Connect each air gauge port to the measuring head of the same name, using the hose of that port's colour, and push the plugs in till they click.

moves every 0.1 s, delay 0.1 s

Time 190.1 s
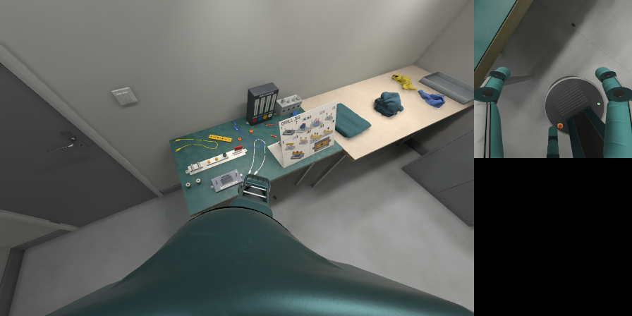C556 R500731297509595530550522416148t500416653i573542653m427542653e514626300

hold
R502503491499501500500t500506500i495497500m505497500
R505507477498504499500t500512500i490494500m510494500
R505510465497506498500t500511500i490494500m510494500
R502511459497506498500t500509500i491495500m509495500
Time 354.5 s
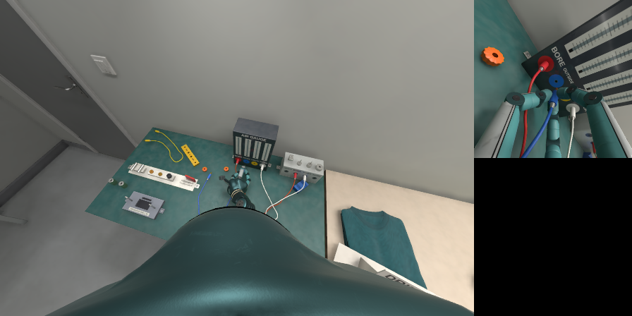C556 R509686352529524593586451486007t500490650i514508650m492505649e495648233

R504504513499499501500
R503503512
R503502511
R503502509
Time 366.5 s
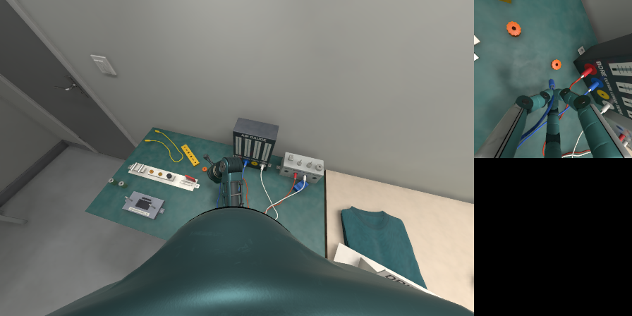C556 R485677343514590542597480511000t500493655i507504654m496502654e497648260

R480504500510502494500t500524486i476486482m526485480
R477507500512502494500t500522487i477487484m524486482
R479513498513501494500t500521488i479488485m523487483
R484519495513500495500t500520489i480489487m522487485
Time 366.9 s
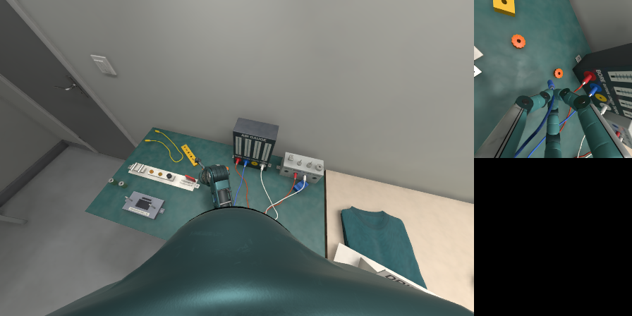C556 R477679344523581554595470505000t500493655i506504654m495503655e495649254

R489523491512500496500t500519489i481489487m521488485
R492524489511500496500t500519490m521488486
R494523488508500497500i482490488m520488486
R494521487t500518490
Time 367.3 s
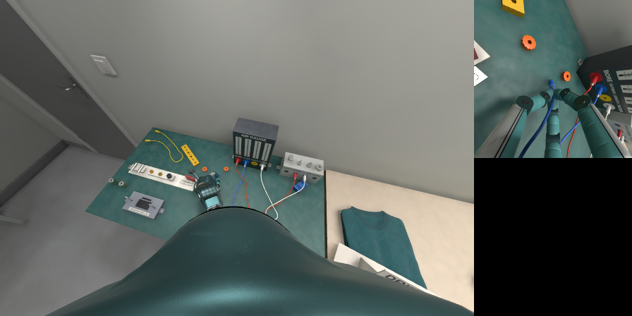C556 R472688340528569567593463499000t500493655i507504654m495503655e498649243

R495518490501500500500t500514492i486492490m516491489
R497514491501499500500t500500496i498499496m502499495
R498509493t500487497i511507498m488507497
Rt500481499i515509499m483510498
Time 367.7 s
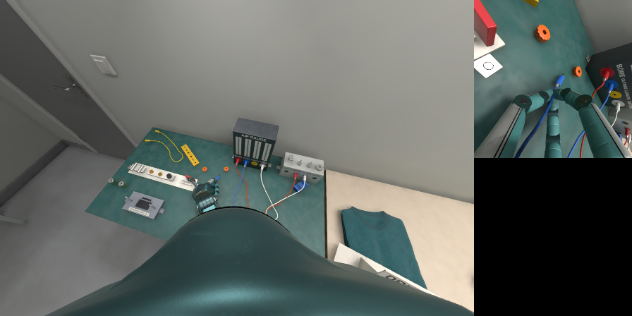C556 R470695336529567569593462498000t500492654i507504653m495503654e501649237

R500496500497500501500t500483499i516509500
R500489503493500503500t500492500i508505501m491505501
R501486506489501505500
R503487509487501505500t500501500
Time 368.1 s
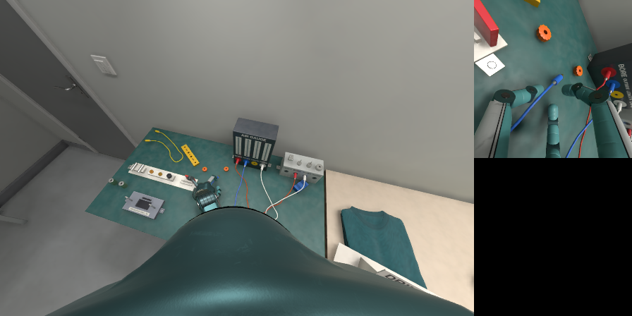C556 R470693336526572564594465501035t500473652i523513652m479512652e500649239

R505488512486500505500i499500500
R505490513486500505500
R506492514486500505500
R506493515487500505500
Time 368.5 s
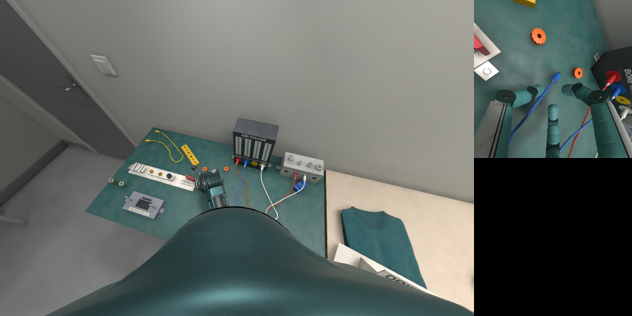C556 R472689340520585548596474507035t500474652i522513653m478513652e496649250

R504494511491500504500
R502497505
hold
hold
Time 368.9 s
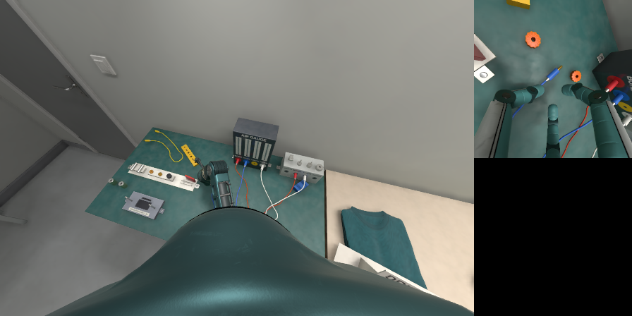C556 R473687343516591539597479509035t500474652i522513653m478513652e494648260

hold
R500501501499500500500
R499505508494497502500
R498508516488493504500
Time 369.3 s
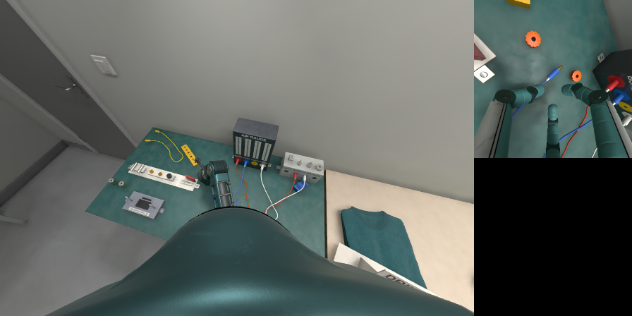C556 R473688344515591538597479510035t500474652i522513653m478513652e494648261

R498510519485491504500
R499512518485492504500
R499514513490495503500
R499515508495497502500t500503500i498499500m502499500
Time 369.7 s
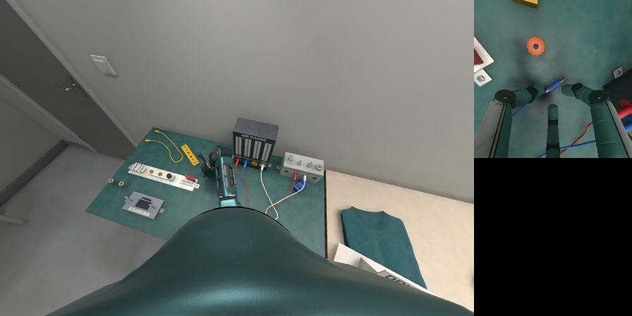C556 R472693351506598520596489524034t500474652i522513652m478513652e493643277

R499514503t500505500i496497500m504498500
R500510501t500505500m504498500
R500507499t500505500i499500500m504497500
R500506498499500500500t500505500m504497500
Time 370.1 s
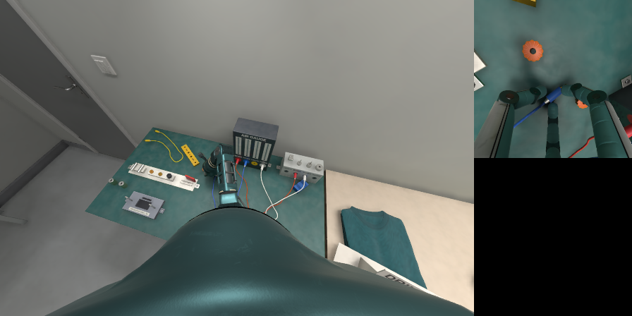C556 R472697353505598518596491526028t500479652i521512653m481511652e493641282

Rt500504500m504498500
Rt500504500m504498500
Rt500504500m504498500
Rt500499500m504498500
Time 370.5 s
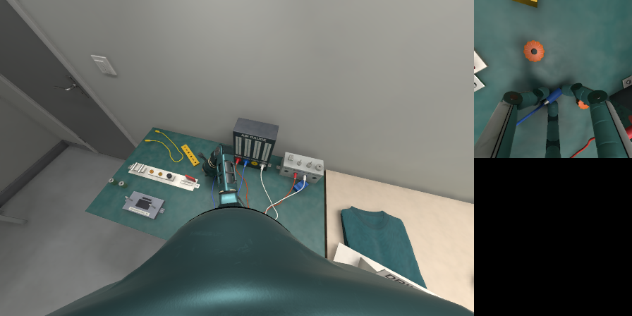C556 R472697353504598518596491527022t500484652i522513653m486508652e493640282

Rt500499500m501500500
Rt500503499i494497498m504498498
R501503498t500509497i489493495m509495495
R501491498502500499500t500517492i479487489m519489488
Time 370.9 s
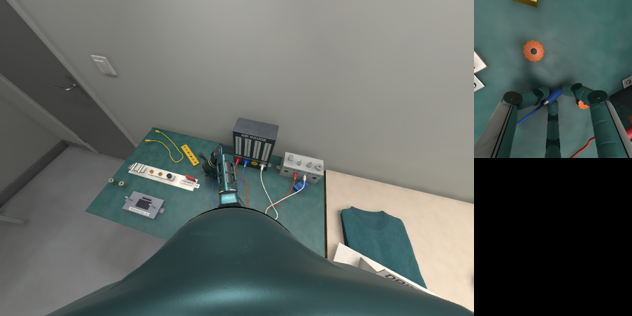C556 R472697353504598518596491527020t500484652i522512653m488507652e493640282

R503477498506501499500t500524485i469482480m528484478
R509465496509501498500t500520488i478487486m523486482
R518461493511501497500t500512493i483490490m510494493
R530465491512501497500t500513493i488493492m513493491
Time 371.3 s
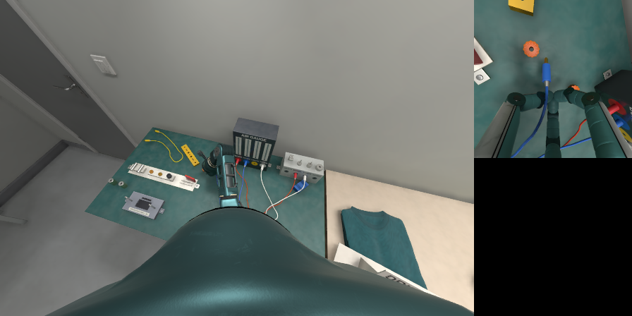C556 R474686352506596527596487525000t500492649i508505647m498501646e494643277

R539473490512501498500t500516491i485491490m516491488
R536483492509501498500t500498503i505503506m495503506
R519493496t500499503
Rt500501502i503502504m497502505
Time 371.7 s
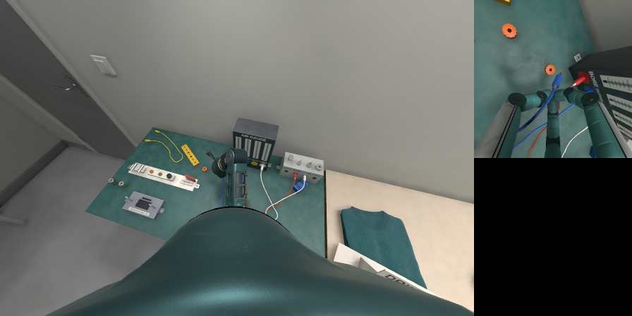C556 R488676348510591541596480521002t500490652i510506650m496503649e497646268

Rt500505500i498499501m501499502
R499500500500500500500t500506499i496498500m504498500
Rt500506499i496498500m505497499
Rt500507499i496498500m506497499
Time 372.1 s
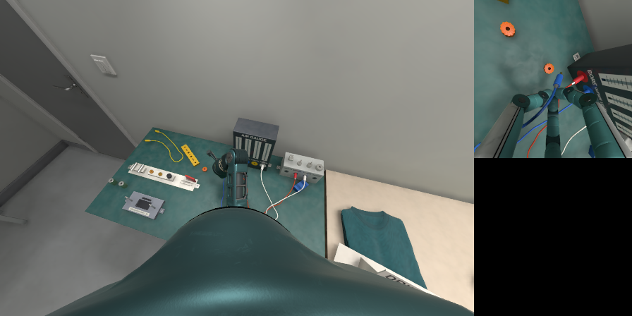C556 R489676348510591541596480521002t500492653i511506652m494504653e498646267

Rt500507499i496498500
Ri495497499
Ri494497500
Ri494497499
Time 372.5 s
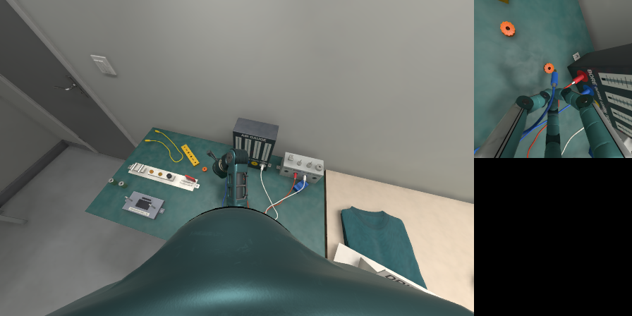C556 R489676348510591541596480521000t500493655i508505653m493504655e498646267

Ri493496498
Rt500513494i489493493m514492492
Rt500523486i477487482m526485480
Rt500531478i467481470m536479467
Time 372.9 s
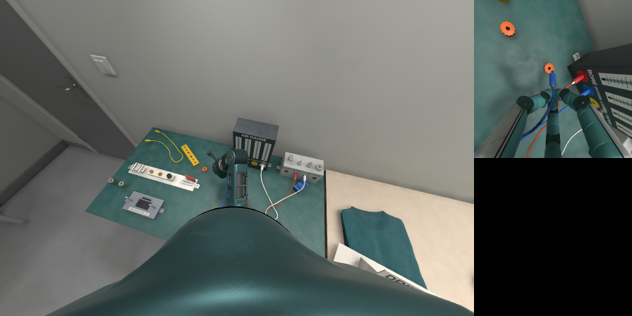C556 R489676348510591541596480521000t500494655i506504654m493504655e498646267

Rt500532477i466481469m537479466
hold
Rt500531479i467481471m536479468
R495501498502504499500t500527482i472484476m531482474
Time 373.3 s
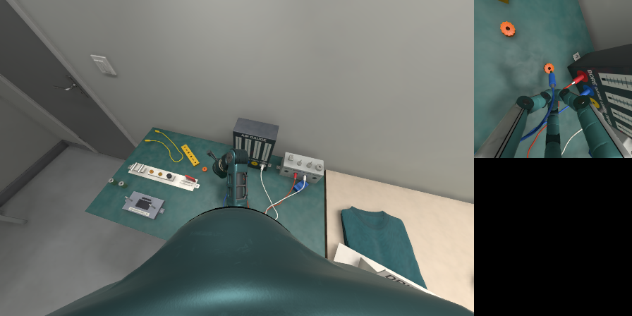C556 R489676348510591541596480521000t500494655i506503653m495503654e498646267

R487503494505509497500t500524485i475486480m528484478
R481504491508512496500t500522487i477487483m525485481
R478503490509513496500t500521488i479488485m524486483
R478505490509513496500t500520489i481489486m522487484
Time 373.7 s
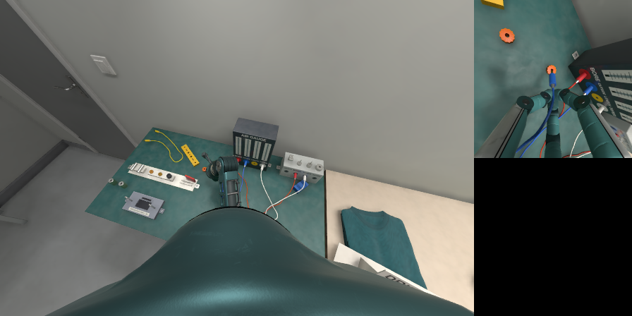C556 R484677346518587545597476509000t500494655i506503654m494503655e496648261

R480508490509513495500t500519489i481489487m522487485
R483514491510510495500t500518490i482490488m521488486
R485519491511504495500
R487523490510500494500i483490488m520488486
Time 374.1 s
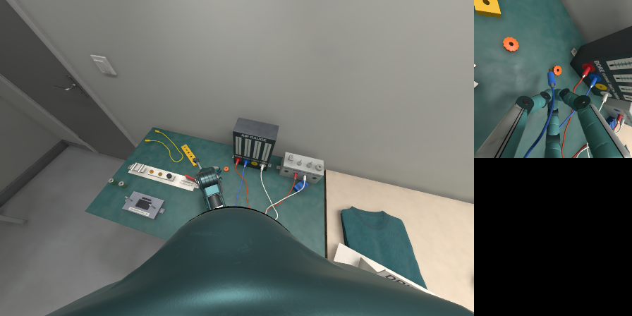C556 R475681342534577553594468486000t500494655i506503654m494503655e495649251

R489524490510499494500
R491523490507499496500i483490489m520488487
R492521489
R493517490501500500500t500512492i488493491m515491489
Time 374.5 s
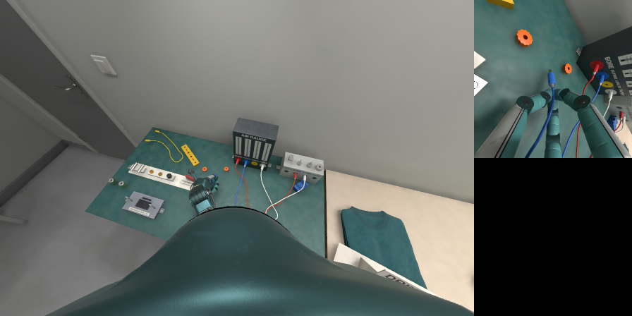C556 R471691338540568562591463483000t500494655i506503654m494503655e498649243

R495514491501500500500t500497496i501500496m501500495
R496508495t500484499i513507499m487507498
R495503499t500483499i515509500m484509499
R497495502497498502500t500486500
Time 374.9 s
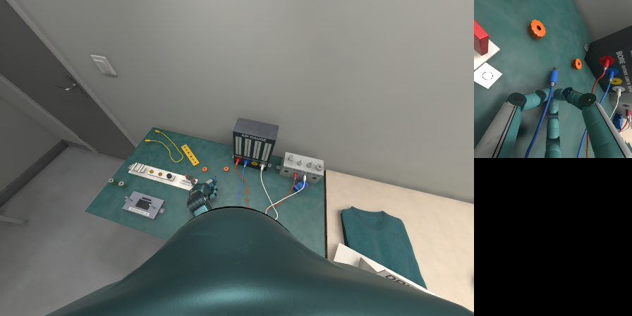C556 R469696335540567563591463482004t500489652i509505651m492505652e499649241

R500488503492496504500
R503486505489494505500t500497500
R504487508487493506500
R506489510487493506500
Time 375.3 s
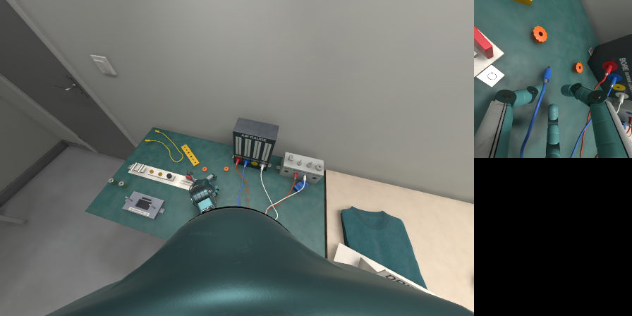C556 R468692336531576557594467493034t500475653i521512652m478513653e498649244

R507491512487493506500
R507492513487493506500
R508492514488493505500
R506494510492495504500
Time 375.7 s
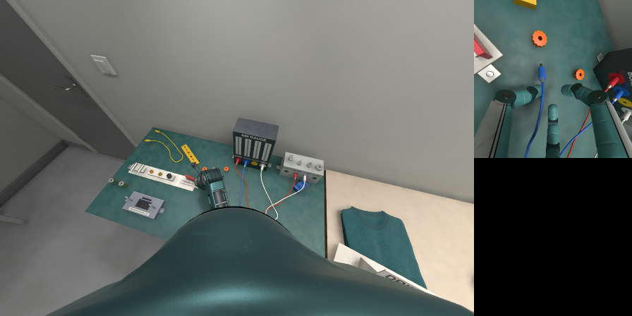C556 R471688341518588544597476509034t500474653i522512652m478513653e494649254

hold
R500500500499500500500
R500500499
hold
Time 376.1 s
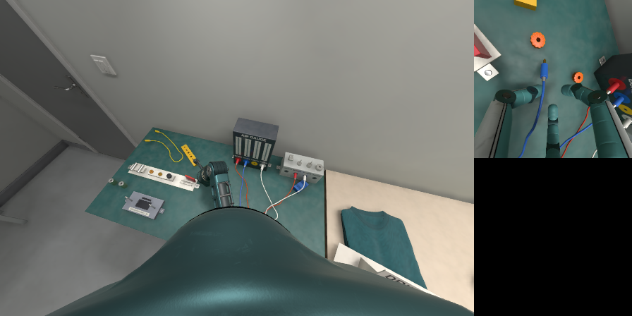C556 R472687343514591540597479513034t500474653i522512652m478513653e494648260

hold
hold
hold
R505504498
